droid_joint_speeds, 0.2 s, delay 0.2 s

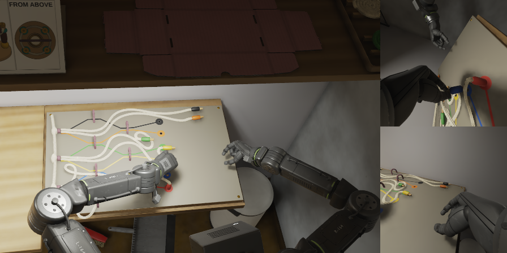R joints 83 74 -97 111 70 -29 66, 535 -249 52, 8 57 -82, 99 -13 0, 13, tips 13 22 105, 13 57 106, 6 36 62, -8 33 55, -18 33 50. L joints 98 29 -113 108 38 -31 35, 542 -31 64, 49 -4 -87, -27 94 -19, 0, tips 13 -32 106, 14 -47 106, 6 -38 55, -8 -35 49, -18 -34 44. Torso joints 688. Base. Camera -134 275 1385, 50 -27 -82, -28 -95 14

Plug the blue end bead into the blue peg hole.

[0.00, 0.00, 0.00, 0.00, 0.00, 0.00, 0.00, 0.84, 0.000, 0.000, 0.000, 0.000, 0.000, 0.000, 0.000, 0.000, 0.000, 0.000, 0.000, 0.000, 0.000, 0.000, 0.000, 0.11, -0.12, -0.13, 0.06, -0.22, -0.06, -0.31, 0.99, 0.000, 0.000, 0.000, 0.000, 0.000, 0.000, 0.000, 0.000, 0.000, 0.000, 0.000, 0.000, 0.000, 0.000, 0.000, 0.000, 0.000, 0.000, 0.00]
